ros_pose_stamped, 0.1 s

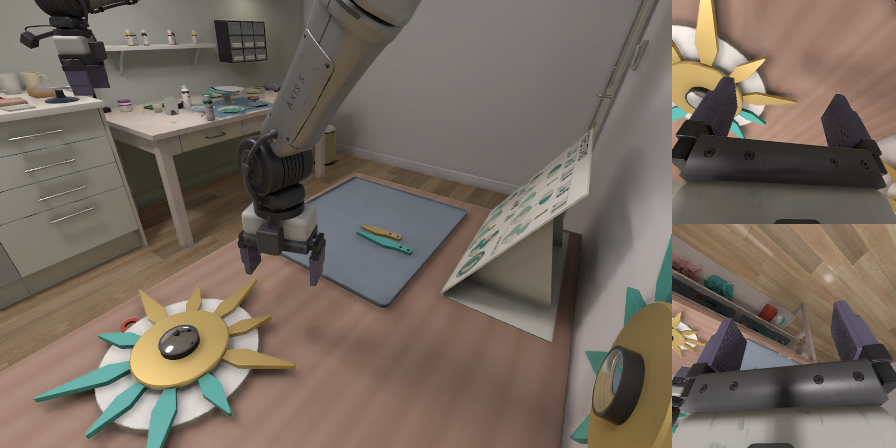R 553 -81 319, 0 0 -100, 0 -100 0, 94. L 166 454 129, 0 0 -100, -89 45 0, 94. Base. Camera 188 863 451, -21 -83 -52, -97 23 2
right_pose: {position: {x: 0.5529, y: -0.0808, z: 0.3190}, orientation: {x: 1.000, y: 0.000, z: 0.000, w: 0.000}}
right_gripper: {position: 0.0940}
left_pose: {position: {x: 0.1664, y: 0.4540, z: 0.1288}, orientation: {x: 0.523, y: -0.852, z: 0.001, w: 0.001}}
left_gripper: {position: 0.0937}
base: {forward: 0.0000, left: 0.0000, turn_left: 0.000}

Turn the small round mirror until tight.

finished: true
